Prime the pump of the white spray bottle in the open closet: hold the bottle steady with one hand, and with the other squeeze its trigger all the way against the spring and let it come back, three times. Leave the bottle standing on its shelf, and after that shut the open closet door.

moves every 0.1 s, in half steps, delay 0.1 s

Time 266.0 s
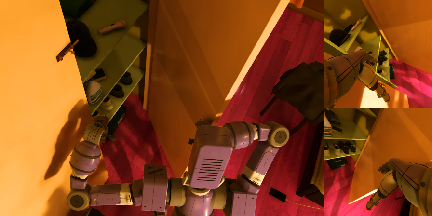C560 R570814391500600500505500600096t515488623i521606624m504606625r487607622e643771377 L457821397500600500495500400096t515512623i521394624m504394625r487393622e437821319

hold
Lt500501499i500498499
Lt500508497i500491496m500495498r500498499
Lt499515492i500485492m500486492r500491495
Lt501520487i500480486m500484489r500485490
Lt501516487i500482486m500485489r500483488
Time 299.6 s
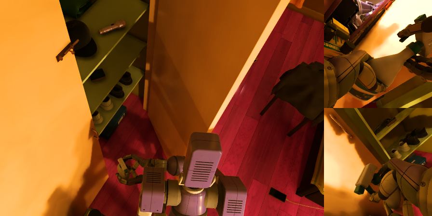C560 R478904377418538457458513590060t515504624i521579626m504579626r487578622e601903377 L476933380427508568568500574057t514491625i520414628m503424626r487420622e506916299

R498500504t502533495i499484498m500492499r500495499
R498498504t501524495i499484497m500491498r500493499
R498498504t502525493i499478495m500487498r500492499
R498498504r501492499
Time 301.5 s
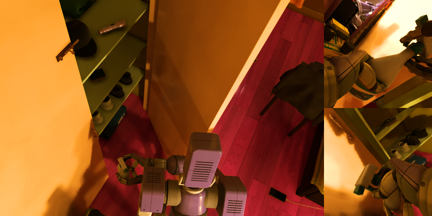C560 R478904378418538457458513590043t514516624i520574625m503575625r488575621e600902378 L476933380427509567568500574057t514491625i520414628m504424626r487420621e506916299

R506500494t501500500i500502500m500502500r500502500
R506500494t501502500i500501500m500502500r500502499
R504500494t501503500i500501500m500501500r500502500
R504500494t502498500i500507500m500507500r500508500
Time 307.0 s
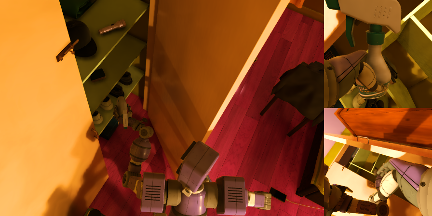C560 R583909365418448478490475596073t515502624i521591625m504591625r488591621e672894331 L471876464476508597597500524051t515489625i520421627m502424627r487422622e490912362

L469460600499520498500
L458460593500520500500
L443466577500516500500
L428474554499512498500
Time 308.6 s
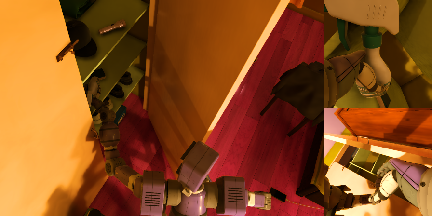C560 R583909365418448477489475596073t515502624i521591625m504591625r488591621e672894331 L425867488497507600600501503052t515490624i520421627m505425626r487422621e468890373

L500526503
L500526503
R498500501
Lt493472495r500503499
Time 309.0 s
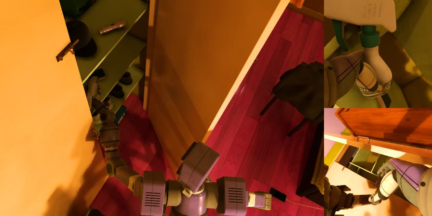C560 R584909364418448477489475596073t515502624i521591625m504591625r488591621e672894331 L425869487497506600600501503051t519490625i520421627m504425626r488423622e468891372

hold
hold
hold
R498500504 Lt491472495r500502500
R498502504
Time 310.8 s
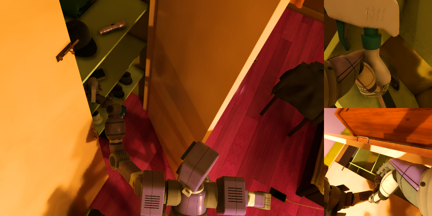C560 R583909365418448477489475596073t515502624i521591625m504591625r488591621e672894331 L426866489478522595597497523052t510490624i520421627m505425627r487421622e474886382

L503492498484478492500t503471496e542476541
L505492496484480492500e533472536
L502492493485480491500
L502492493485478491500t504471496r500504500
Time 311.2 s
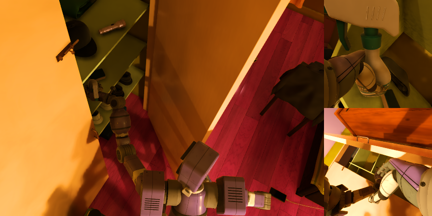C560 R583909365418448478489475596073t515502624i521591625m504591625r488591621e672894331 L426865488466534588592495538052t511490624i520421627m505425627r488421621e482882391

L501492492485478491500
L503494490487478490500
L503496490487478490500
L501500492488480491500
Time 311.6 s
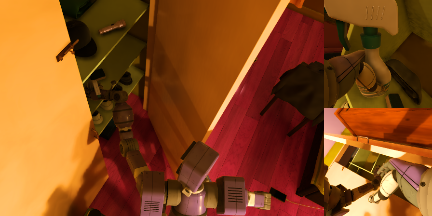C560 R583909365418448478489475596073t515502624i521591625m504591625r488591621e672894331 L426865487455544578585494552052t513490625i520421627m505425627r487421622e486875397

L501506492489486493500
L501510492494490495500
hold
hold
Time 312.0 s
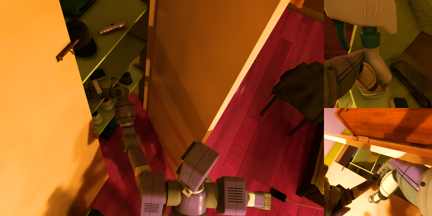C560 R583909365418448477489475596073t515502624i521591625m504591625r488591621e672894331 L425866485449551569578494562052t516490625i520421627m505425627r487422622e489868400

hold
L495508509500506500500
L489512519500512500500r500504499
L486514524500516500500
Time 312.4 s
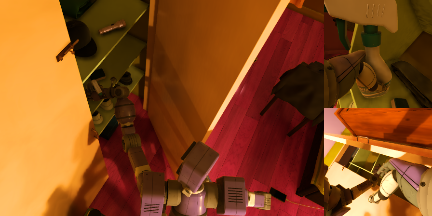C560 R583909365418448477489475596073t515502624i521591625m504591625r488591621e672894331 L425867485450551570579494561051t517490625i520421627m505425626r488422622e488868400

L488514524500516500500
L491514525500516497500
L491512525500516497500
L493508523500516500500t496472495m500523492r500503500
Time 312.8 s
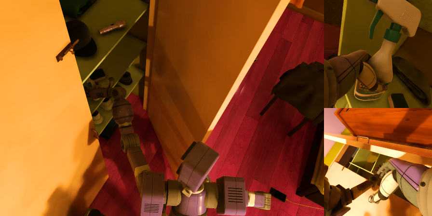C560 R583909365418448478489475596073t515502624i521591625m504591625r488591621e672894331 L423869490458552574585494553051t517490625i520421627m505425626r488423621e487867400

L494510522501516502500
L496514524500516500500
L496518521502514499500
L498518514
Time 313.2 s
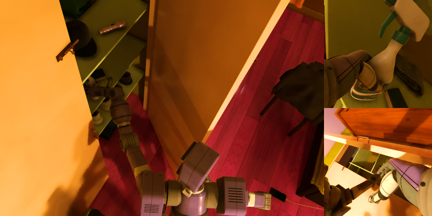C560 R583909365418448477489475596073t515502624i521591625m504591625r488591621e672894331 L422870495466551579590494543051t516490625i520421627m505425626r488423621e486865400

hold
hold
hold
L502516503498500501500t497478497m499516495r500502500
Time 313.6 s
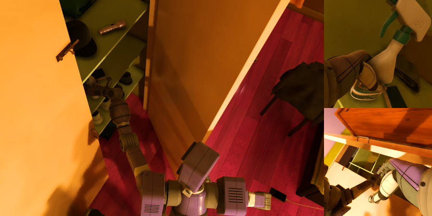C560 R583909365418448477489475596073t515502624i521591625m504591625r488591621e672894331 L422871496469551580592494539052t517490625i520421627m505426626r488423621e485865400

L505514504496500505500t498493500m500506499r500501500
L507512502498500507500t499501500m501500500r500499500
L507510502498500507500t499501500i500498500m501499500r500498500
L506504501499500508500t499500500i500497500m500497500r500497500
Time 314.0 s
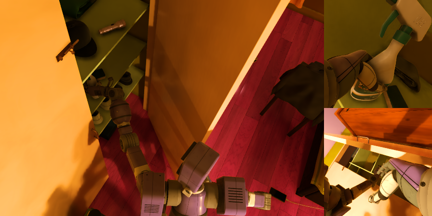C560 R583909365418448477489475596073t515502624i521591625m504591625r488591621e672894331 L423871497467550580592497539054t518493625i520421627m506426626r488423621e486866400

L507498499499500508500t499500500i500496500m500497500r500497500
Lt499504500i500494499m500493500r500494500
Lt499508500i500489499m499489500r500490500
Lt499512500i500487499m499483499r500486500
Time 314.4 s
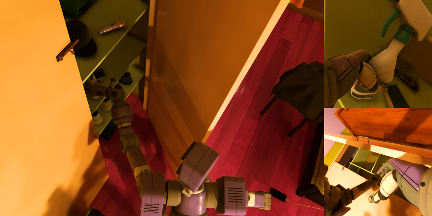C560 R583909365418448477489475596073t515502624i521591625m504591625r488591621e672894331 L424871497465550580592502539060t517494625i520416627m506421626r488419621e486868399

Lt499514498i500486499m499482499r500484500
Lt499513497i501488499m499484499r500485500
Lt499507498
Lt500502500
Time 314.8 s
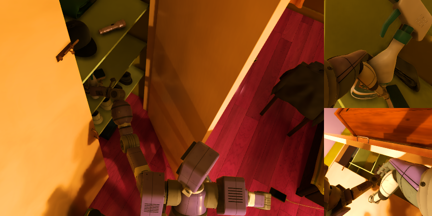C560 R583909365418448477489475596073t515502624i521591625m504591625r488591621e672894331 L424871497465549580592502539096t515510624i521399625m505400625r487399622e486868399

Lt500497501
L500498497
L505484486501498502500
L511468471502496503500
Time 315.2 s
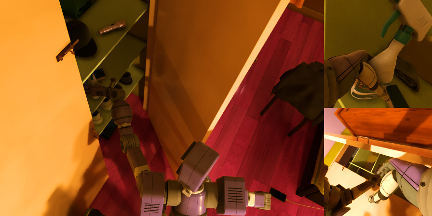C560 R583909365418448477489475596073t515502624i521591625m504591625r488591621e672894331 L424871496465549580592502539096t515511623i521396625m504396625r487395622e486868399

L519456463505494506500
L524450456506494505500
L533444454508494507500
L540436451509492508500
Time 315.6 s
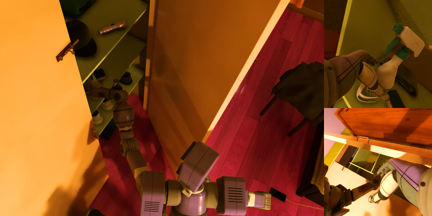C560 R583909365418448477489475596073t515502624i521591625m504591625r488591621e672894331 L429860487460544580590504543096t515510624i521396625m504396625r487395622e486877396

L550428451510492510500
L558422450510490510500
L562420449510490510500
L563420451510490510500e516496508
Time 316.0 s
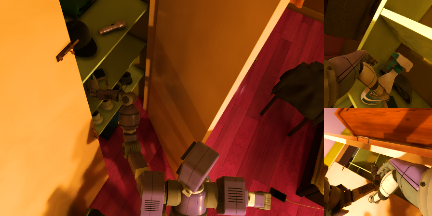C560 R583909365418448477489475596073t515502624i521591625m504591625r488591621e672894331 L440844477452536580587507549096t515510624i521396625m504396625r487395622e490880395

L560422453510490510500e513492510
L557426456510490510500e514488512
L544444466507492509500
L528462478505494506500
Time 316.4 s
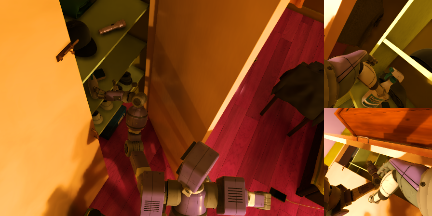C560 R583909365418448477489475596073t515502624i521591625m504591625r488591621e672894331 L450831468445528579583509555096t515510624i521396625m504396625r487395622e492879397

L515480491
hold
hold
hold
R500496500 L499496498
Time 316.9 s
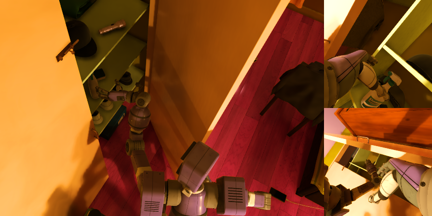C560 R583909365418448477489475596073t515502624i521591625m504591625r488591621e672894331 L453827467443526578582509556096t515510624i521396625m504396625r487395622e494878398

R500488500e498494491 L499488498e516494501
R500478500e495484484 L500476497e528482501
R500468500503500500500e492472481 L502466499e534470499
R500460500e495464484 L499458498e532460498
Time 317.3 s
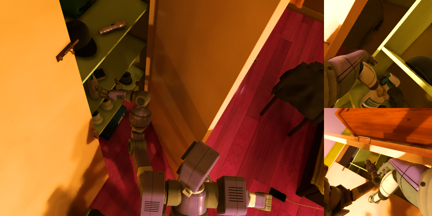C560 R583905365418448477489475596073t515502624i521591625m504591625r488591621e672892329 L453823466443525578582509556096t515510624i521396625m504396625r487395622e496876398

R500450500e499458483 L500450500502500499500e531452501
R500446500e502456483 L502446499e527450502
R500452500e500458487 L502450499e522452498
R500458500e497460490 L500456500e518454497
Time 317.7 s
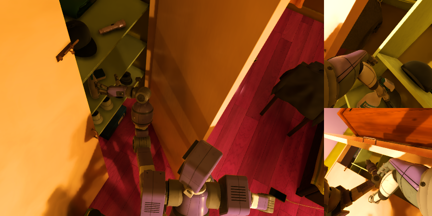C560 R583895365418448477489474596073t515502624i521591625m504591625r488591621e672884326 L453813466444525579582509556096t515510624i521396625m504396625r487395622e503866399

R498458501e497462490 L500460503e516456495
R500456500e500460490 L500456500e515454496
R500458500e498462491 L500458500e513456497
R501458502e499460493 L500456500e513456497
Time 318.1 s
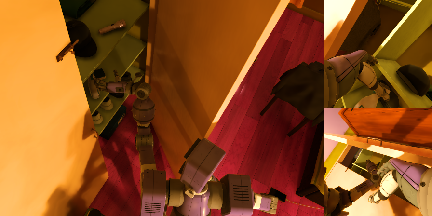C560 R583885365418448477489474596073t515502624i521591625m504591625r488591621e671874323 L453803466444525579582509556096t515510624i521396625m504396625r487395622e507854398

R500460500e498462491 L500460500e512458496
R500458500e498460491 L500458500e513456497
R500458500e498462494 L500460500e512456496
R500458500e498462494 L500458500e512456496
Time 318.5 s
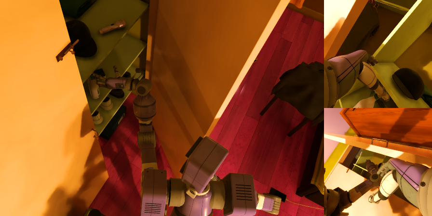C560 R583877365418448477490474596073t515502624i521591625m504591625r488591621e671868322 L453795466444525579582509556096t515510624i521396625m504396625r487395622e509847397

R500458500e499460493 L500456500e513454497
R500458500e499460493 L500458500e515454496
R500458500e498460491 L500458500e514454495
R500456500e497458492 L500456500e514450495
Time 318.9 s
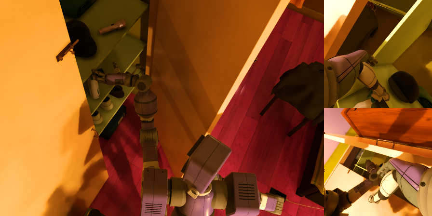C560 R583869365418448477489474596073t515502624i521591625m504591625r488591621e671860321 L453787466444525579582509556096t515510624i521396625m504396625r487395622e511838397

R500456500e497458492 L501456502e515450493
R500456500e495458491 L501458502e518450494
R500462500e494462489 L500464500e518452491
R500474500e490468490 L500476500e517460487
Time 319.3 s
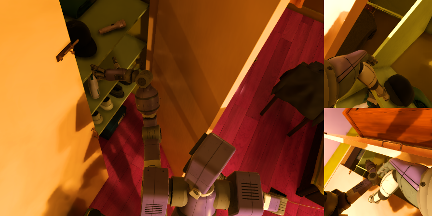C560 R583860365418448477489474596073t515502624i521591625m504591625r488591621e670851319 L453778466444525579582509556096t515510624i521396625m504396625r487395622e514827396

R499486498e490480490 L500490503498500501500e515474491
R499496498497500500500 L500500503e514490495
hold
hold
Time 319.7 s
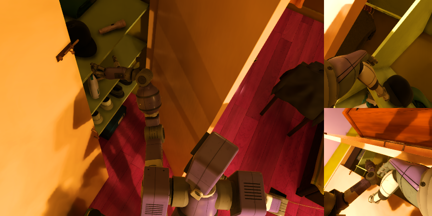C560 R583858365418448478489475596073t515502624i521591625m504591625r488591621e669847317 L453777467443526578582510556096t515510624i521396625m504396625r487395622e518822394

hold
L500496500
R508496504503502500500t500504500i500496500m500496500r500495500 L502490496t500502499i500499499m500498500r500498500
R527490512506502501500t500505500m500495500e514486515 L505472484504498502500e481498502
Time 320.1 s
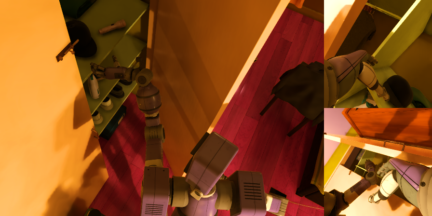C560 R583857365418448477489475596073t515503624i521591625m504591625r488591621e669847317 L453776466443525578582509556096t515510624i521396625m504396625r487395622e518822394

R550484522510502503500i500496500m500495500r500495500e523474523 L510448467508496504500e461498502
R573476532515504503500t500504500i500496500m500495500r500495500e526468523 L512428453509496505500i500499500e448492502
R586472539518504504500t500504500i500495500m500495500r500495500 L514412443512496506500e444480503
R591466546518504501500t500504500i500495500m500495500r500495500 L516408439513494507500e442470504
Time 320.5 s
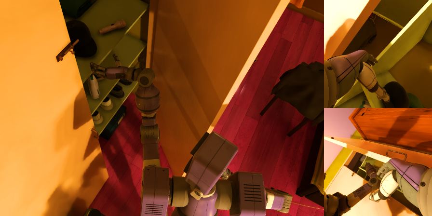C560 R594854370418449475492467594061t515508624i521585625m504584626r488584621e672843321 L455764459441520578581509559096t515512623i521394624m504394625r487393622e511821394

R589462553517504499500t500504500i500495500m500495500r500495500 L518406438515494509500e456462506
R578452561514502499500t500504500i500495500m500495500r500495500 L517406441513494507500e482458509
R561444569509498495500t500504500i500495500m500495500r500495500 L516404439513494507500e496454511
R538436575503496490500t500504500i500495500m500495500r500495500 L516408439513494507500
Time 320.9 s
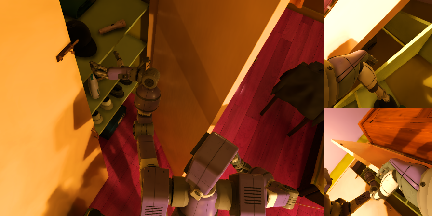C560 R611846381417452471493457590050t515513624i521578626m504578626r488578621e677836325 L458745447437509577577507563096t515512623i521395624m504394625r487393622e503814396

R514428580499494486500t500504500i500495500m500495500r500495500 L515406438515494509500
R491424580494492482500t500504500i500495500m500495500r500495500 L518406438515494509500
R476426577490490480500t500505500i500495500m500495500r500495500 L517406441515494509500
R466428574487490480500t500505500i500495500m500495500r500495500 L517406441513494507500e501436504
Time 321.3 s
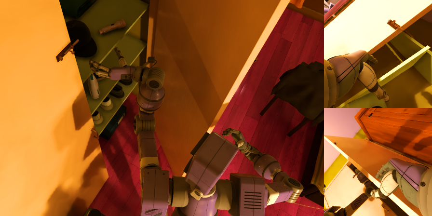C560 R613831397414461467484459590039t515518624i521572626m504571626r488571621e680829331 L461725434433497575574505567096t515512623i521395624m504394625r487393622e504803398

R460426576486490478500t500505500i500494500m500494500r500495500 L516406439513496507500
R459428575486490478500t500505500i500494500m500494500r500495500e500456556 L516408439515494509500
R459428575486490478500t500505500i500494500m500494500r500495500e497442565 L516408439515494509500
R463434569486492478500t500505500i500494500m500494500r500495500e495438565 L516414445513494507500
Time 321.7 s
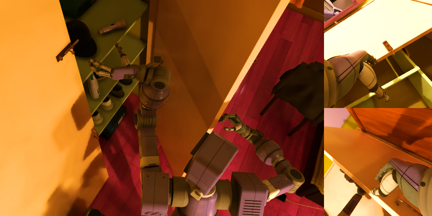C560 R605815414412472462470473591024t515525625i521564626m504563626r488564622e680819345 L465703420431485570571502570096t515512623i521395624m504394625r487393622e505786398

R467442561488492481500t500505500i500494500m500494500r500495500e490442559 L513422452512496506500
R476458544492496486500t500505500i500494500m500494500r500495500e490452546 L511442461509498505500
R483472531494498492500t500505500i500494500m500494500r500495500e492466529 L506462475506498505500
R493490513496500495500t500506500i500494500m500494500r500495500 L503486490
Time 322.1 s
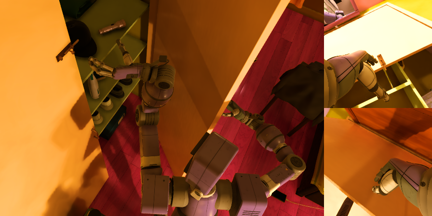C560 R599806423411478460464482591012t515530625i521557626m504556626r488559622e678811353 L467691412430478568569500572096t515512623i521395624m504394625r487393622e506777397

Rt499506500i500494500m500495500r500495500 L500494497
Rt499506500r500495500
Rt500506499
Rt500506499r500498500
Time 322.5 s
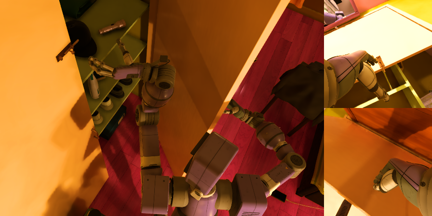C560 R599806424411479460463483592000t515537625i521551626m504551626r488552622e678809355 L468690411430477567569500572096t515512623i521395624m504394625r487393622e506776396

Rt500505500
R502500499t501505498i500495498m500498498
Rt502515494i499490496m500495497
Rt501510496i500493497m500497498
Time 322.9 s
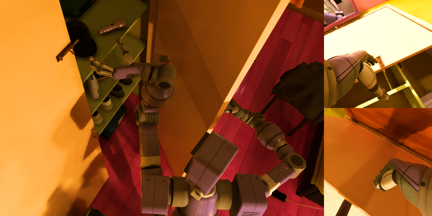C560 R599806424411479461464483592000t515541624i521551626m504550625r488551622e678809354 L468690411430477567569500572096t515512623i521395624m504394625r487393622e506776396

Rt501503499i500497499m500500501
Rm500500501
Rt501502499i500498499
Rm500500499 L491488502
Rm500500499 L481472505e484470489
L472462506e479460486
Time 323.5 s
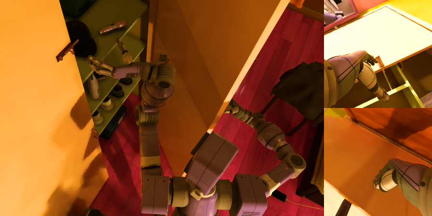C560 R599806424411479460464483592000t515541623i522551625m504549625r488551622e678809354 L466688411430477567569500572096t515512623i521395624m504394625r487393622e506775396

L471460508
L471462508
Ri499497499 L471478515
R500500500 L473486514
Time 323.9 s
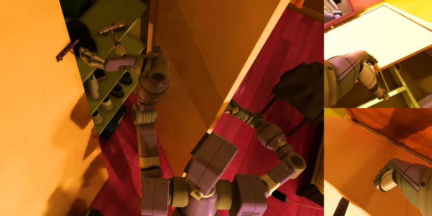C560 R599806424411479461464483592000t515541623i522551625m504550625r488551622e678809354 L460681413429478567569500572096t515512623i521395624m504394625r487393622e503767393

L474496512
L478500502
L482500493
L485500484
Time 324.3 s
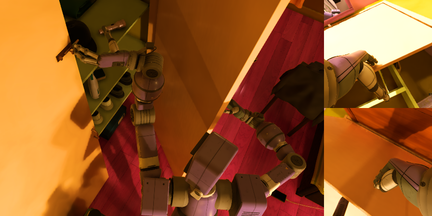C560 R599806424411479461464483592000t515541623i521551626m504550625r488551622e678809354 L456680415430477567569500572096t515512623i521395624m504394625r487395622e501766392

L484500479r501497499
L482500476r501494498
L480500475m498496499r501492498
L480500475r501491498
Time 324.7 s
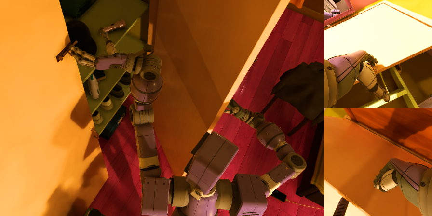C560 R599806424411479461464483592000t515541623i521551626m504550625r488551622e678809354 L454680412430477567569500572096t515512623i521395624m505396626r487399623e500766392

L480500475r502490497
L482500476m497496499r502490497
L482500476m497496500r502490497
L484502479r503489496
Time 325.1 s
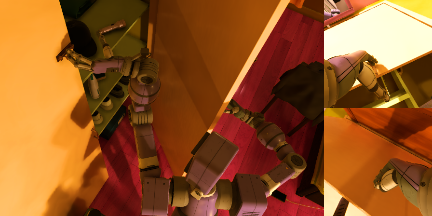C560 R599806424411479461464483592000t515541623i521551626m504550625r488551622e678809354 L452680409430477568569500572096t515512623i521395624m505396625r486398623e498766392

Lm497494499r503487496
L485500484r503485495
Lm496492498r503483494
Lm496491498r504482494
Lm496490498r504481493
Lm495490498r504480493
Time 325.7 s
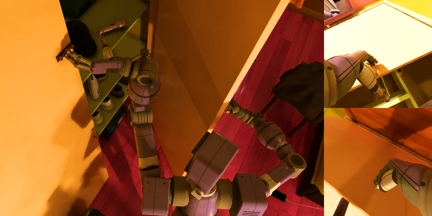C560 R600806425411478461464483592000t515541623i521551626m504550625r488551622e678809354 L452680408430477568570500572096t515512623i521395624m505397626r486399623e498766392

Lr505480492
Lm495490498r505479492
L485500481t500494502m496495499r504486494
R482496493501498502500 L500500477t500487501i500505501m498505499r502500498
R465492494e492490516 L519500473t500483501i500510501m499510499r501507498
R454490493504496502500e489486521 L543506464500496503500i500509501m499511500r501508499e509508505
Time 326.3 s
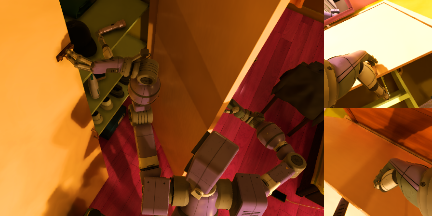C560 R599806425411478460463483591000t515541623i521551626m504550625r488551622e678809355 L452680408430477568570500572094t515506624i521396625m505398626r486400623e498766392

R457490493e489486521 L560516463496494508500t500489500i500510500m500513500r501511500
R445496492503498500500e487488523 L542534463495490516500t500488500i500512500m500512500r500512500
R429496487504498499500e487490523 L510550454493486523500t500488500i500512500m500512500r500512500
R412498477505498496500e482498526 L486558443494482528500t500489500i500512500m500512500r500512500
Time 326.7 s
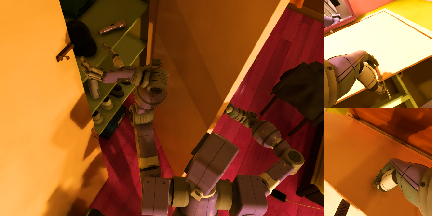C560 R589804423412478458462480590000t515541623i521551626m504550625r488551622e675806359 L461683400429474566567505574062t515489624i521411625m504413625r488413622e499771394

R396498467505498496500e477496533 L481562439492480529500t500492500i500512500m500512500r500512500
R393498469504498495500 L482560441492482529500t500499500i500511500m500505500r500505500
R396502474504500495500 L486560445492482529500t500499500i500505500m500504500r500504500
R400502479504500495500 L487558444495482529500m500501500
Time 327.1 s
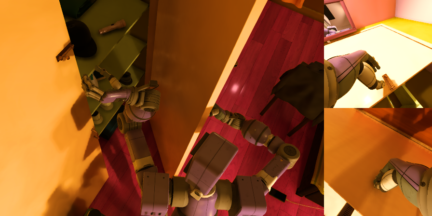C560 R569804418412482456460479589000t515541623i521551625m504549624r488550621e671806365 L458695388428463558554522581037t515479624i521426625m504427625r488426622e485790393

R398500480502500493500 L485560441495482529500t500490498i500504499m500504499
R394498484 L483558442494482528500t500498500i500501500m500501500r500501500
R393500486501498494500 L484554449494484525500t500496500i500504500m500502500
R393502489501498494500 L489542460496486521500t500503501i500499501m500500501
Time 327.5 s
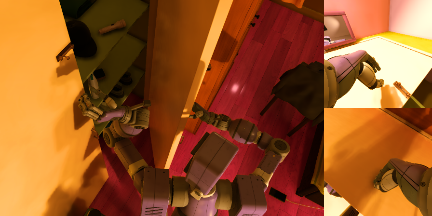C560 R549804414411486455459479589000t515541623i521551625m504549624r488550621e662810373 L456706376430450551538535586029t515474623i521430625m504430625r488428622e469809383

R394500496501500494500 L492528471497490515500i500499500e459544443
R396500500498500494500 L496514485e477522467
R396500502496500495500 L498506494e491508489
R396500507496500495500
